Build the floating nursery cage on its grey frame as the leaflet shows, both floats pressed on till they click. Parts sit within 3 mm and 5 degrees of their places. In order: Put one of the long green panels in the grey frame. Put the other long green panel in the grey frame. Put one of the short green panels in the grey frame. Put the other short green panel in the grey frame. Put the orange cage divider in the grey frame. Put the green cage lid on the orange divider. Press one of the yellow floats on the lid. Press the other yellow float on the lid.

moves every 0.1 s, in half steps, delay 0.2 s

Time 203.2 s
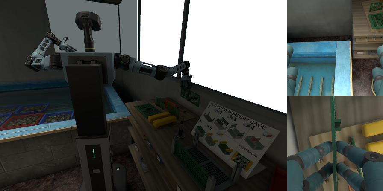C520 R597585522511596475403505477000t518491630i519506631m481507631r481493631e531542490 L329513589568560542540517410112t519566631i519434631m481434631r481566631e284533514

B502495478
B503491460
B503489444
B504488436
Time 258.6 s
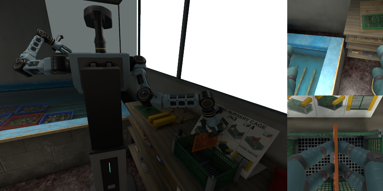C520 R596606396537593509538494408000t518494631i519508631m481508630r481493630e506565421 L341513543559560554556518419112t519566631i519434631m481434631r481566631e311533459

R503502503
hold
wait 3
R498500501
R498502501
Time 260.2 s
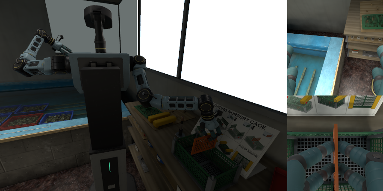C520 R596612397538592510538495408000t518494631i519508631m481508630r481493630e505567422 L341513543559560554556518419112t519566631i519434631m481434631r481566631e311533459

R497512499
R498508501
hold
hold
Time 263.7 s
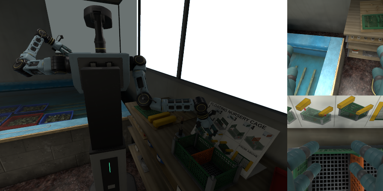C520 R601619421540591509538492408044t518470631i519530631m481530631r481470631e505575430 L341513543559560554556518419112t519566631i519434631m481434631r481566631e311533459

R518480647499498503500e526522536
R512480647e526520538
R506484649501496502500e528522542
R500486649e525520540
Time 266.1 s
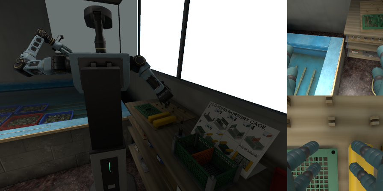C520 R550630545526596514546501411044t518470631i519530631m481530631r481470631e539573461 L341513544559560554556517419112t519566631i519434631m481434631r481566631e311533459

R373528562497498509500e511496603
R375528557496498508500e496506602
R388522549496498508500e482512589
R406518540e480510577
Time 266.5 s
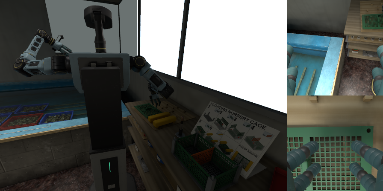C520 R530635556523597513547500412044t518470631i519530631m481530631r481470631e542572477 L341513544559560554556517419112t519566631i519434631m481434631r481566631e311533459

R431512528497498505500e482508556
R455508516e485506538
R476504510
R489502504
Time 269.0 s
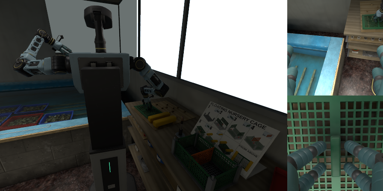C520 R515649562520598510547499412020t518482631i519519631m481520631r481479631e537575490 L341513544559560554556517419112t519566631i519434631m481434631r481566631e311533459

R501500497t500505500i500495500m500496500r500504500
Rt500505500i500495500m500496500r500504500
Rt500501500i500499500m500496500r500504500
Rt500501499i500498499m500499500r500499500
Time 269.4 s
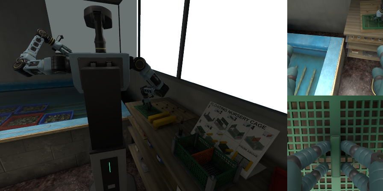C520 R515649562520598510547499412011t518487632i519515632m481515631r481484631e537575490 L341513544559560554556517419112t519566631i519434631m481434631r481566631e311533459

Rt500507497i500490496m500492497r500507498
Rt500513494i500482492m500485493r500515494
R499496498t500517493i500477489m500479490r500520491
R499490498
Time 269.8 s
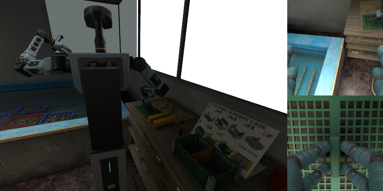C520 R515649562520598510547499412009t518488631i519513631m481513630r481487630e537575490 L341513544559560554556517419112t519566631i519434631m481434631r481566631e311533459

R501472497t500515493
R501454497i500477489m500481491
R501428497
R500406500
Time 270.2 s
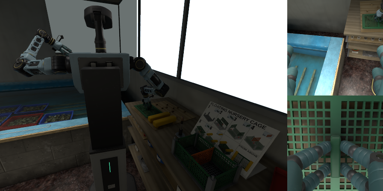C520 R515646562520598510547499412008t518489631i519513631m481513630r481488630e538574490 L341513544559560554556517419112t519566631i519434631m481434631r481566631e311533459

R502390499e527470506
R502382499e525470507
R501386497
R501394497e524462516
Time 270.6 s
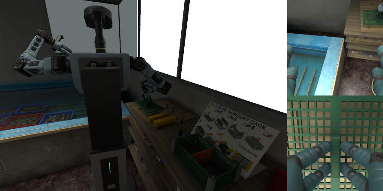C520 R515630562520598510547500412008t518489631i519513631m481513630r481488630e543569490 L341513544559560554556517419112t519566631i519434631m481434631r481566631e311533459

R499418498e522462518
R499442498e520464519
R499468498
hold
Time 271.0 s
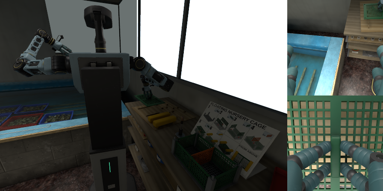C520 R515615562520598510547500412008t518489631i519513631m481513630r481488630e547563492 L341513544559560554556517419112t519566631i519434631m481434631r481566631e311533459

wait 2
R501498497
hold
B497502499
B490506496
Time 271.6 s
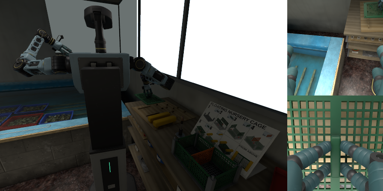C520 R515614562520598510547499412008t518489631i519513631m481513630r481488630e547562493 L341513544559560554556517419112t519566631i519434631m481434631r481566631e311533459

B479513491
B468520486
B459526482
B452531479
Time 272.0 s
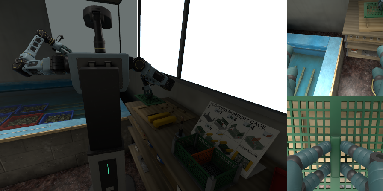C520 R515615553520598509545499411008t518489631i519513631m481513630r481488630e546561482 L341513539560561552555517418112t519566631i519434631m481434631r481566631e309533453

B446535476
B444537475
B444536475
B446534476
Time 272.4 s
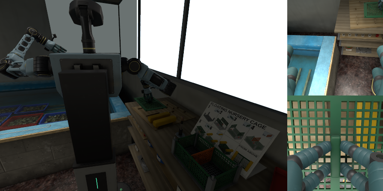C520 R514614522520598508539500408008t518489631i519513631m481513630r481488630e540562451 L339513519563560549549518415112t519566631i519434631m481434631r481566631e302533438

B450531478
B457527481
B466522485
B477515490
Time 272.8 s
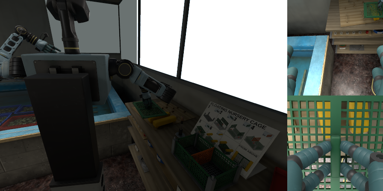C520 R511614494521598507533500406008t518489631i519513631m481513630r481488630e533562421 L336513502566560545543518412112t519566631i519434631m481434631r481566631e295533424

B488508495
hold
hold
hold
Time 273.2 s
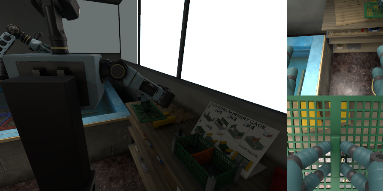C520 R509613485521597507532500405008t518489631i519513631m481513630r481488630e530562412 L335513496567560543542518411112t519566631i519434631m481434631r481566631e292533419

hold
hold
hold
hold
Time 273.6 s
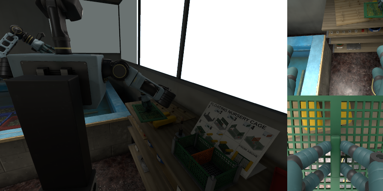C520 R510614486521598506532499405008t518489631i519513631m481513630r481488630e530562412 L336513498567560543542517411112t519566631i519434631m481434631r481566631e292533419

hold
hold
hold
hold
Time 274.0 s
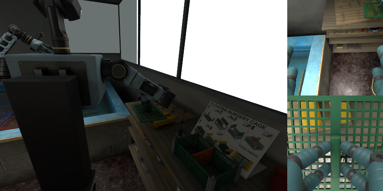C520 R510614486521598506532499405008t518489631i519513631m481513630r481488630e530562412 L335513498567560543542517411112t519566631i519434631m481434631r481566631e292533419

hold
R501496496
R505490494
R510480491
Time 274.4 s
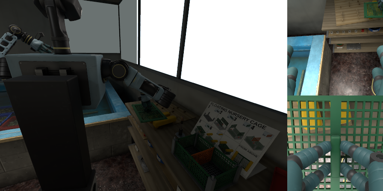C520 R510614486521598506532499405008t518489631i519513631m481513630r481488630e530562412 L335513497567560543542517411112t519566631i519434631m481434631r481566631e292533419

R520462483
R533442473
R550422459500498500500e520468456
R565412446e519468440
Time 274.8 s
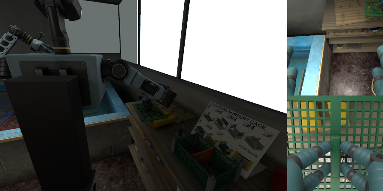C520 R513609484521598506532500405008t518489631i519513631m481513630r481488630e532558410 L336513498567560543542517411112t519566631i519434631m481434631r481566631e292533419

R578416434500496500500e508482424
R590426424e500488412
R597446413e486498402
R605464405499498496500e474506397
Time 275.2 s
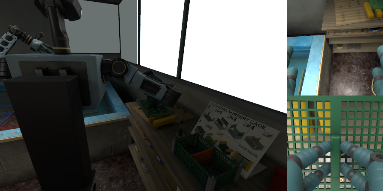C520 R524596475520598508533500406008t518489631i519513631m481513630r481488630e534555398 L336513497567560543542517411112t519566631i519434631m481434631r481566631e292533419

R608480395
R608490389499498496500
R604496384497498497500e446522406
R601500381497496497500e443520417
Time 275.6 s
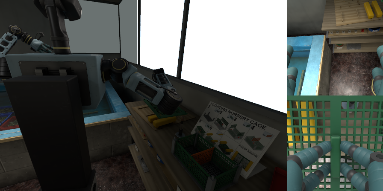C520 R541591459520598508535500406008t518489631i519513631m481513630r481488630e529557381 L336513497567560543542517411112t519566631i519434631m481434631r481566631e292533419

R597502380
R594502377
R589508374499498498500
R586514373499498498500e446508448
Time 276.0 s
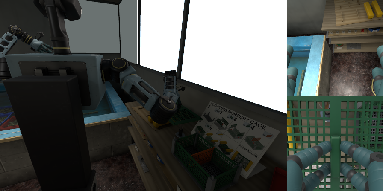C520 R557592441521598508537499407008t518489631i519513631m481513630r481488630e520560368 L336513497567560543542517411112t519566631i519434631m481434631r481566631e292533419

R580528375499498498500e444520463
R575542376499498498500e449520470
R568560381e451522477
R562574382497498499500e455522483
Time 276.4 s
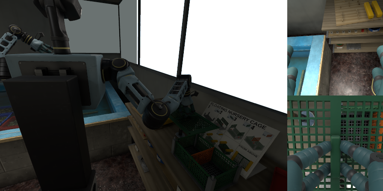C520 R571595421521597508538500407008t518489631i519513631m481513630r481488630e511562361 L336513497567560543542517411112t519566631i519434631m481434631r481566631e292533419

R556584389e458536498
R549590395499498498500e466534504
R539586410e474526504
R531574425e484514503
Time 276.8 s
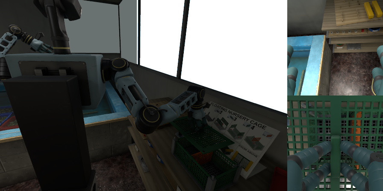C520 R581608403521597508539499408008t518489631i519513631m481513630r481488630e505566359 L336513497567560543542517411112t519566631i519434631m481434631r481566631e292533419

R521556445
R513538462
R506522479
R501510489
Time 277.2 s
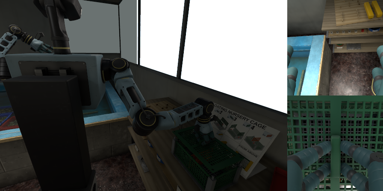C520 R585618393521597508539499408008t518489631i519513631m481513630r481488630e503568360 L336513497567560543542517411112t519566631i519434631m481434631r481566631e292533419

Rt500514494i500477488r500518491
hold
hold
hold
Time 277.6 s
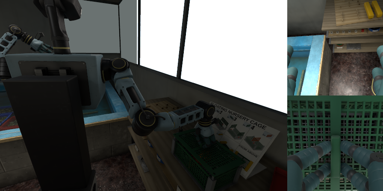C520 R586619392522597508539499408008t518489631i519513631m481513630r481488630e503568359 L336513497567560543542517411112t519566631i519434631m481434631r481566631e292533419

hold
hold
R498498501
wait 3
R499502498
R499506498498498501500
R499512498
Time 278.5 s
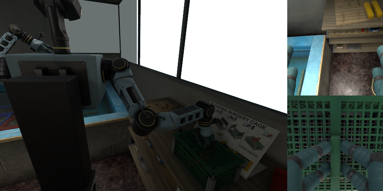C520 R585619392522597508539499408008t518489631i519513631m481513630r481488630e503568360 L336513497567560543542517411112t519566631i519434631m481434631r481566631e292533419

R498518501
R498520501
R498522501
R499522498
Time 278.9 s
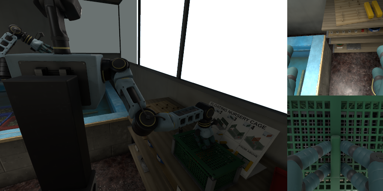C520 R585622393521597507540498408008t518489631i519513631m481513630r481488630e503568360 L336513497567560543542517411112t519566631i519434631m481434631r481566631e292533419

R499522498
R499518498
R497512499
hold
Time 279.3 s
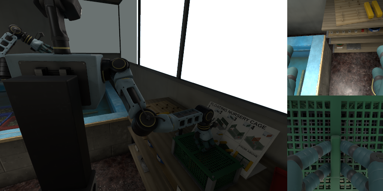C520 R585626392521597507540498408008t518489631i519513631m481513630r481488630e503569361 L336513497567560543542517411112t519566631i519434631m481434631r481566631e292533419

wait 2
Rt500507497i500488495m500490496r500509496
R500496500t499500500i500499500m500501500r500501500
R500486500t500498500i500502500m500502500r500498500
R498472501t500496500i500504500m500504500r500496500
R493458511t501488500i500510499m500510500r500489500e498498494
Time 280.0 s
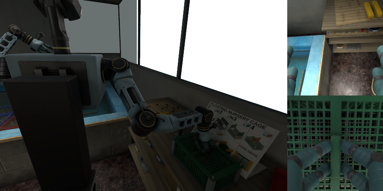C520 R585627393521597507540498408010t518488631i519515631m481514630r481487630e503569361 L336513497567560543542517411112t519566631i519434631m481434631r481566631e292533419

R484452522499500496500t500476500i500522499m500523500r500477501
R472454544500500494500t500469500i500530500m500531501r500469501
R459462565499500490500t500477500i500523500m500523500r500476500
R446476588501498489500
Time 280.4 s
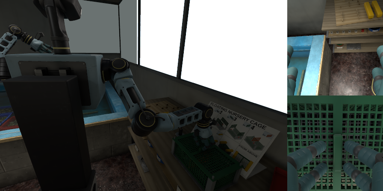C520 R584620395522597507540498408042t518470631i519528631m481528631r481472631e501569359 L336513497567560543542518411112t519566631i519434631m481434631r481566631e292533419

R434492606502498487500e473528515
R430504618505498488500e476534524
R428510625505496490500m500501500r500499500e481538533
R431514628508496491500
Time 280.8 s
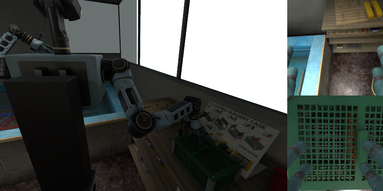C520 R575617409529595507540495409077t518453631i519546631m481546631r481454631e497573361 L336513497567560543542517411112t519566631i519434631m481434631r481566631e292533419

R435516629509496495500
R440518630510496497500e516524543
R445520632511494501500e543504537
R449524633511494503500e561494540
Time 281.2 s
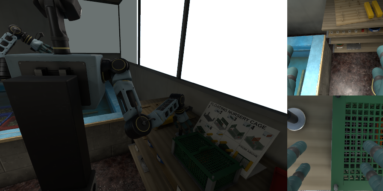C520 R564619430534594511542496409077t518453631i519547631m481547631r481453631e497578367 L335513497567560543542517411112t519566631i519434631m481434631r481566631e292533419

R454526634510494505500e576486548
R458528634508494506500e581484565
R462530635505494509500e582482583
R469530637503496510500e583476600
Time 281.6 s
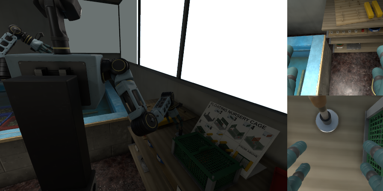C520 R556623452533593517544501410077t518453631i519547631m481547631r481453631e508577375 L335513497567560543542517411112t519566631i519434631m481434631r481566631e292533419

R477532637499496511500e570484617
R483530635497496509500e559480628
R490528631494496508500e542480636
R498522616494498506500
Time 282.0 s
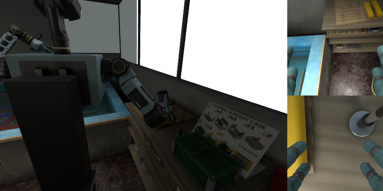C520 R550628475528595517546503411077t518453631i519547631m481547631r481453631e520574393 L335513497567560543542517411112t519566631i519434631m481434631r481566631e292533419

R503518597
R503512570497500503500
R502506546e499492559
R501502523
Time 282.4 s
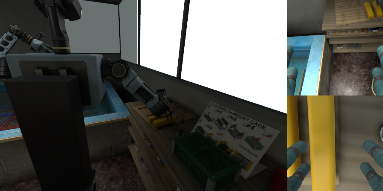C520 R549633494525596514547501412077t518453631i519547631m481547631r481453631e522572412 L336513498567560543542517411112t519566631i519434631m481434631r481566631e292533419

hold
R501500502
hold
hold
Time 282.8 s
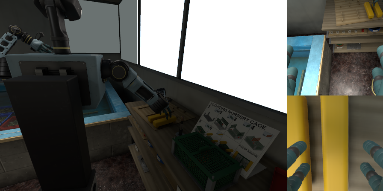C520 R550633498524596513547500412077t518453631i519547631m481547631r481453631e522571416 L336513497567560543542517411112t519566631i519434631m481434631r481566631e292533419

hold
R499518496498498501500t500504500i500495500m500495500r500506500
R499536496e499500509
R499554496t500504500i500495500m500495500r500506500e498498513
R499560498t500504500i500495500m500495500r500506500
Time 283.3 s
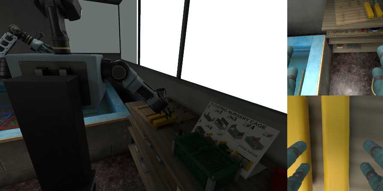C520 R550635498524596513548500412074t518455631i519545631m481545631r481455631e522571417 L336513497567560543542517411112t519566631i519434631m481434631r481566631e292533419

R501558497t500504500i500495500m500495500r500506500
R501550496t500504500i500495500m500495500r500505500
R499532496t500505500i500495500m500495500r500505500
Rt500505500i500495500m500495500r500505500
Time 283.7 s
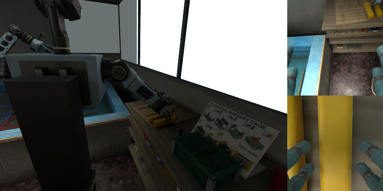C520 R550644498524596513548500412063t518459631i519539631m481539631r481462631e521572419 L336513497567560543542517411112t519566631i519434631m481434631r481566631e292533419

Rt500505500i500495500m500495500r500505500
R499500498t500505500i500495500m500495500r500505500
Rt500505500i500495500m500495500r500505500
Rt500505500i500499500m500499500r500499500
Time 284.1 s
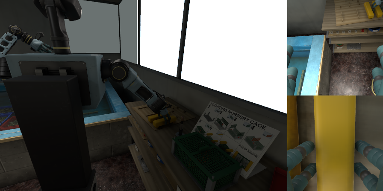C520 R549647498524596513548500412052t518465631i519534631m481534631r481467631e520572419 L336513497567560543542517411112t519566631i519434631m481434631r481566631e292533419

Rt500504499i500494499m500495499r500505499
Rt500511497i500481496m500481496r500519496
R501496497t500519494i500469490m500469490r500531490
R501492497t500522494i500466488m500466488r500534488
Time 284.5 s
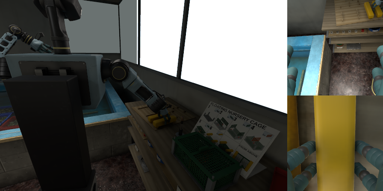C520 R549647498524596513548500412047t518469631i519532631m481532631r481469631e520572419 L335513497567560543542517411112t519566631i519434631m481434631r481566631e292533419

R501482497i500466488
R499472498
R499464498
R499460498
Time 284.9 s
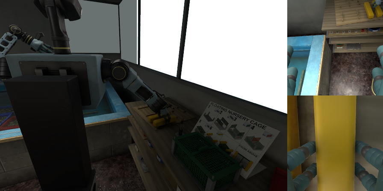C520 R550645498524596513548500412045t518470630i519532631m481532631r481470631e521572419 L336513497567560543542517411112t519566631i519434631m481434631r481566631e292533419

R499462498
R499468498
hold
hold
